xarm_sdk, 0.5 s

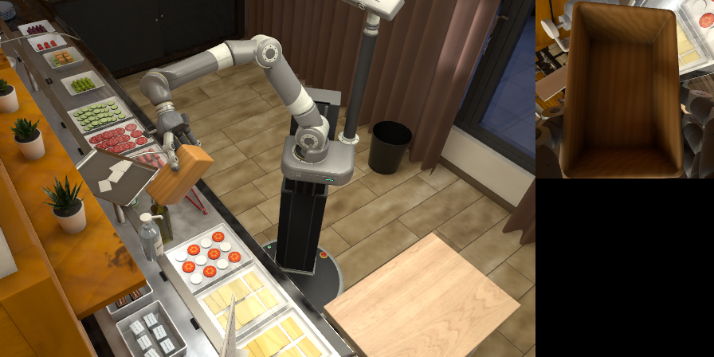R 457 -397 1489, 60 47 -65, -78 16 -61, 125, tips 0 -77 177, 30 71 179, 0 71 178, -30 75 179. Camera 1512 -1 2512, -71 -8 -70, -15 99 4
arm.set_servo_cartesian([456.5, -396.6, 1489.2, -136.8, 27.7, -78.3])
arm.set_gripper_position(697)
arm.move_thumb(0.0, -77.3, 176.5)
arm.move_index(30.3, 71.0, 178.5)
arm.move_middle(0.0, 70.9, 178.5)
arm.move_ring(-30.3, 74.7, 178.7)

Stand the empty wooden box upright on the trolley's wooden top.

arm.set_servo_cartesian([502.9, -289.1, 1485.4, -149.4, 14.7, -72.3])
arm.set_gripper_position(613)
arm.move_thumb(0.0, -55.0, 179.3)
arm.move_index(30.3, 54.8, 180.3)
arm.move_middle(0.0, 54.7, 180.3)
arm.move_ring(-30.3, 70.7, 179.7)
